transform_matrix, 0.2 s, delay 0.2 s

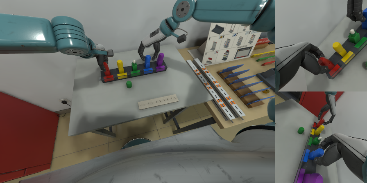R 552 -168 94, -1 -1 -100, 35 94 -1, 33, tips 15 23 124, 24 71 125, 7 71 125. L 551 59 96, 0 0 -100, -99 14 0, 33, tips 15 -23 124, 24 -71 125, 7 -71 125. Base. Camera 185 -16 424, 48 -12 -87, -25 -97 0
right matrix: -0.937 0.348 -0.011 0.552 0.349 0.937 -0.009 -0.168 0.007 -0.012 -1.000 0.094; gripper: 0.033; thumb: 0.015 0.023 0.124; index: 0.024 0.071 0.125; middle: 0.007 0.071 0.125
left matrix: -0.140 -0.990 -0.001 0.551 -0.990 0.140 0.002 0.059 -0.002 0.002 -1.000 0.096; gripper: 0.033; thumb: 0.015 -0.023 0.124; index: 0.024 -0.071 0.125; middle: 0.007 -0.071 0.125
base: 0.000 0.000 0.000

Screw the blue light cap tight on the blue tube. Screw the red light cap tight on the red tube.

right matrix: -0.884 -0.467 -0.003 0.553 -0.467 0.884 -0.007 -0.168 0.005 -0.005 -1.000 0.093; thumb: 0.015 0.022 0.124; middle: 0.007 0.070 0.125
left matrix: 0.669 -0.743 -0.001 0.553 -0.743 -0.669 0.000 0.059 0.000 0.001 -1.000 0.095; index: 0.024 -0.070 0.125
